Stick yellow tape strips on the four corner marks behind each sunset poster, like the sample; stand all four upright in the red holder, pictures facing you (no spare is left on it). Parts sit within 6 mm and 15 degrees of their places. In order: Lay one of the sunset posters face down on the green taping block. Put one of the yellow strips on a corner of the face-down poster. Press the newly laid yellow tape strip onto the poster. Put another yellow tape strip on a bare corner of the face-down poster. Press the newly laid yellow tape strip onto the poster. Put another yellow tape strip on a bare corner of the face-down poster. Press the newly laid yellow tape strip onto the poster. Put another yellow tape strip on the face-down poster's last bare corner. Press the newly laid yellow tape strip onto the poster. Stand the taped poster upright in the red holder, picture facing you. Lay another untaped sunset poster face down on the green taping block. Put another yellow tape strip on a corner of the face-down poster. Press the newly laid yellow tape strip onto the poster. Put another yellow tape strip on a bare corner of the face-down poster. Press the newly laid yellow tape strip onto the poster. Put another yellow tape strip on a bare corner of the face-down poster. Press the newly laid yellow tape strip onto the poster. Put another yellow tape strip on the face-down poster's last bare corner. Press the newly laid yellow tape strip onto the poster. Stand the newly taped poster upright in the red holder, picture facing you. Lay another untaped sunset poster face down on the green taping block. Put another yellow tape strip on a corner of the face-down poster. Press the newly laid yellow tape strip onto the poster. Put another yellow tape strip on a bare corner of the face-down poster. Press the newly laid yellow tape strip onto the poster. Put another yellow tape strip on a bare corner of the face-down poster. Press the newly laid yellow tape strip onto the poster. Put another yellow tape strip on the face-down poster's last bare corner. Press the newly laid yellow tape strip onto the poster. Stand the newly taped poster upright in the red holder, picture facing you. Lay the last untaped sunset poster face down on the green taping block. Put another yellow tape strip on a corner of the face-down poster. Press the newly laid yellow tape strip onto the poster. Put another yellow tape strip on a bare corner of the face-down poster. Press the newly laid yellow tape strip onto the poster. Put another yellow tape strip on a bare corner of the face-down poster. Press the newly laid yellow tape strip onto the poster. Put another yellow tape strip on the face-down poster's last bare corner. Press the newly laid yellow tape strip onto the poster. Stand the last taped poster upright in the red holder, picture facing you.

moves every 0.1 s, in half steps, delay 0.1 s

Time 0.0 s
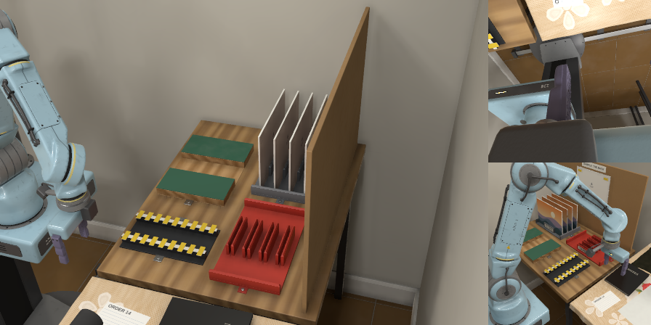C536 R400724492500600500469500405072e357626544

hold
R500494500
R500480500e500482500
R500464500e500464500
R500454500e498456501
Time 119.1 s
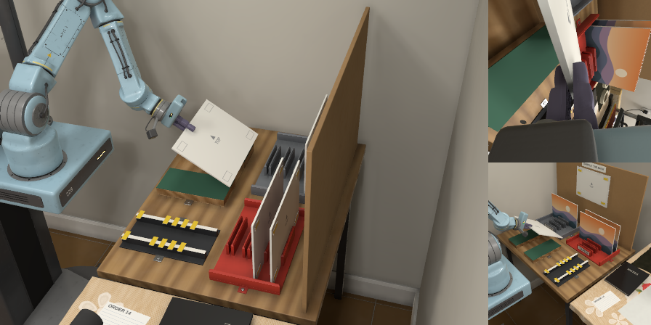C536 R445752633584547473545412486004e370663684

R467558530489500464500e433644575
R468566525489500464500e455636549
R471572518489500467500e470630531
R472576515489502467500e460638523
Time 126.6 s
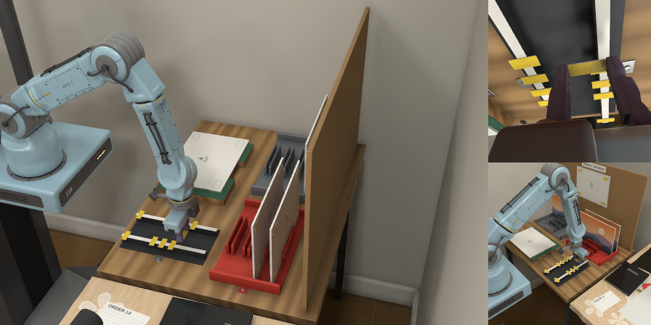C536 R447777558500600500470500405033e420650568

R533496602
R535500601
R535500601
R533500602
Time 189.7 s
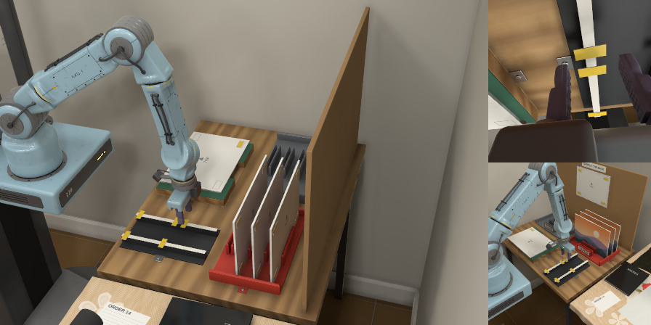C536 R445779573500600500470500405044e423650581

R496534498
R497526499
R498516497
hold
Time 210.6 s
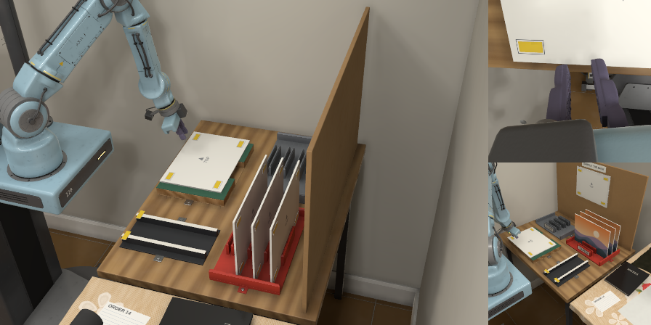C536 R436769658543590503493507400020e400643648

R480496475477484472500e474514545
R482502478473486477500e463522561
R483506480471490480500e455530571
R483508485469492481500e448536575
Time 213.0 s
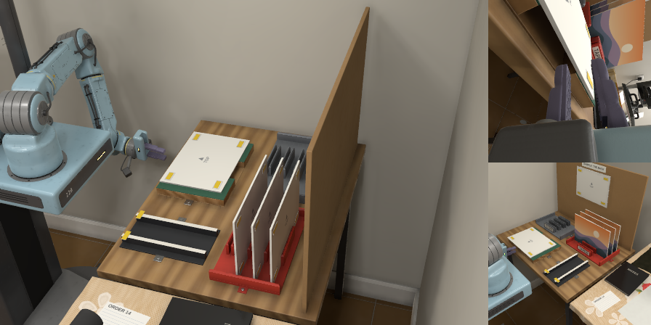C536 R421783645594506466502401488020e351711697

R499512503481492496500e502528499
R500506500489496497500
R500502500
R500500500500500500500
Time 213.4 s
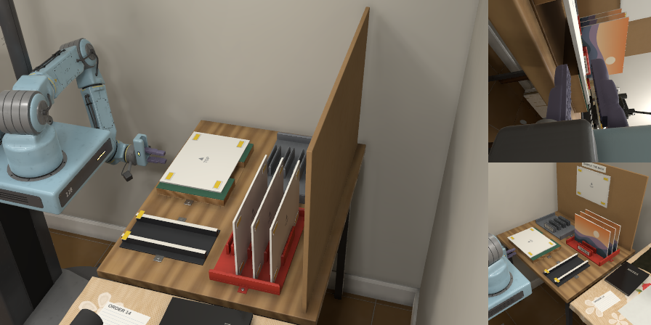C536 R421785645595500470500400500020e351715697

hold
R500500500
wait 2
R499500503
hold
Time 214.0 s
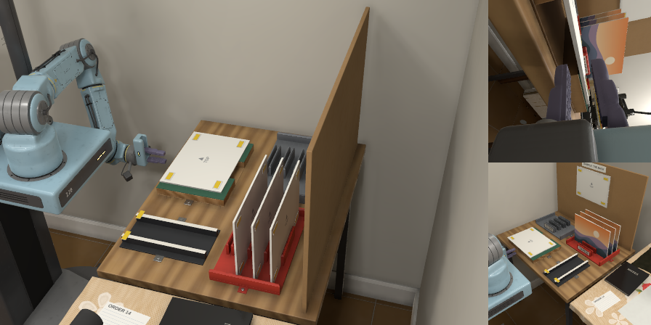C536 R421785646595500470500400500020e351715697

R500500500
hold
hold
R516500495
R533498489
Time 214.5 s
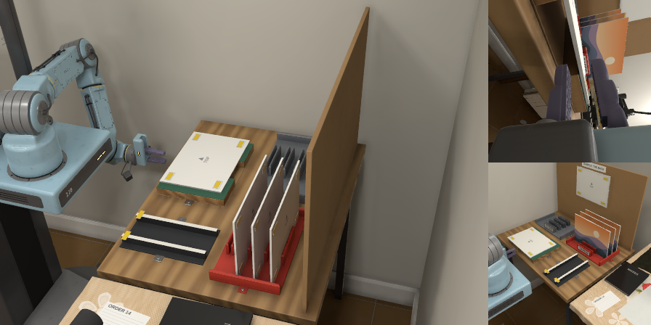C536 R422785645595500470500400500020e352715697

R547498485
R555498482
R547496485
R531494490
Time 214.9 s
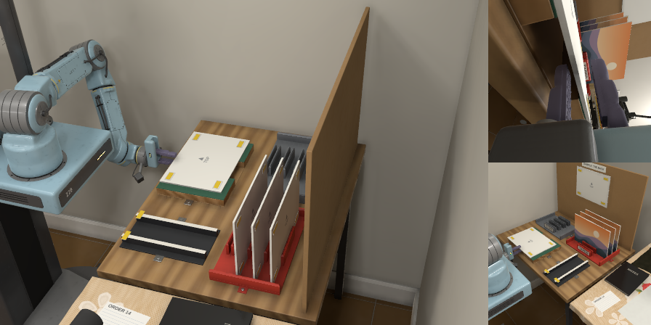C536 R433785642595500469500400500020e361716695

R516496495
hold
hold
R500500500500500500480
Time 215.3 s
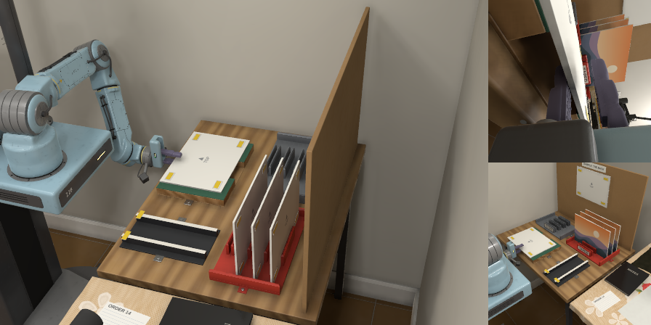C536 R435784641595500470500400500020e363716694

hold
hold
hold
hold
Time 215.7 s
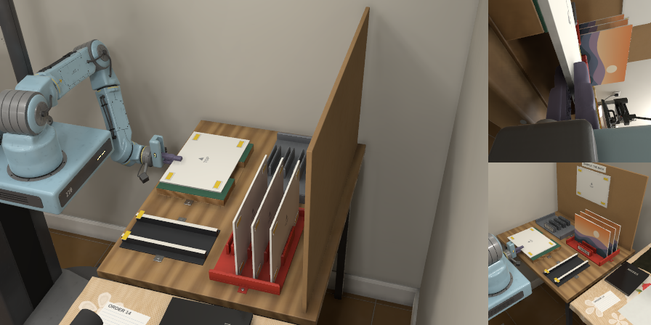C536 R435784641595500470500400500004e363715694

hold
R500498500
R500480500499500503500
R502458499502500506500
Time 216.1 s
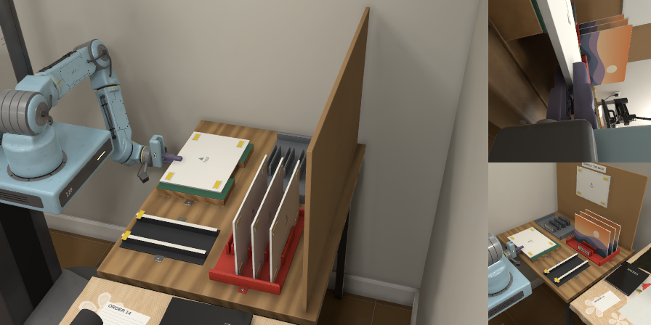C536 R435782641595501470501400500004e363713695

R505442497506500517500e531402492
R509436492510500527500e551368480
R510434486511500533500e559350463
R510434482511500536500e562342444
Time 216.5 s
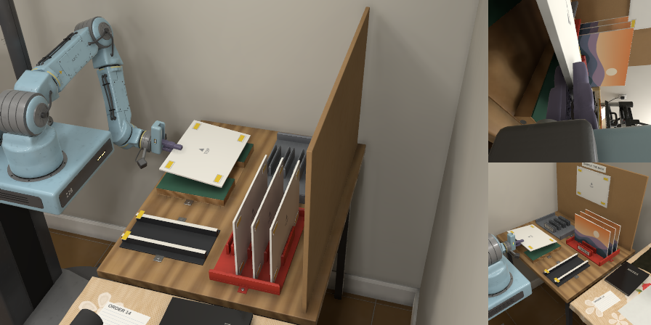C536 R436769639593520470519402494004e373687690

R512434478512500537500e561342421
R515434472513500536500e559344402
R517438463512500535500e552354387
R521438454511500536500
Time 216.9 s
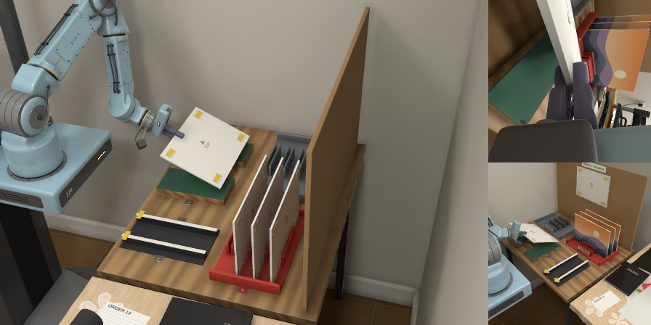C536 R439754633584548473546412485004e385652670

R524442447511500536500
R523446443511500536500
R525450435512500537500
R529454430513500536500
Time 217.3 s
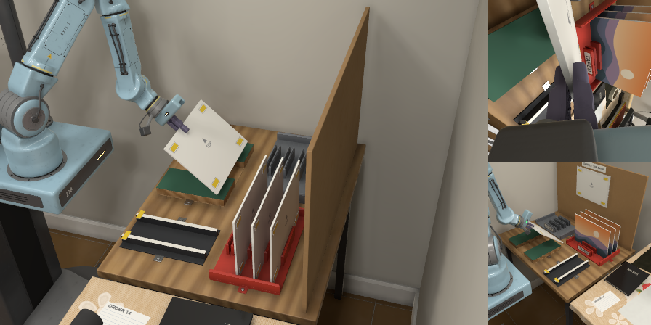C536 R444743620566572478568430478004e388628640

R534460422512500535500
R532464416511500536500
R532468409511500536500
R532472404511500533500
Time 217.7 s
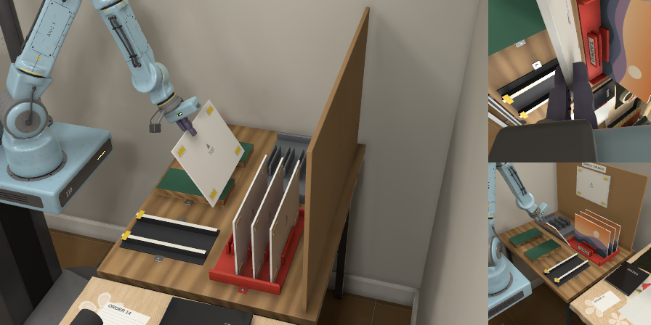C536 R451734602544588486584453474004e388619618

R531478400512500530500
R531482403510502527500
R533488402508502524500e536518444
R534492400508500524500
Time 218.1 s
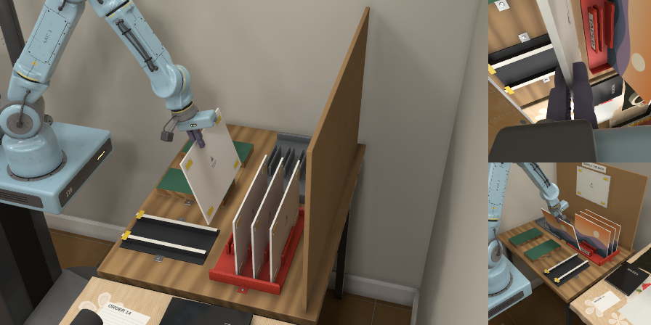C536 R459730580525597492592474471004e395620602

R539496400507500522500
R545500406506500520500
R554504414506500520500
R560508419506500517500
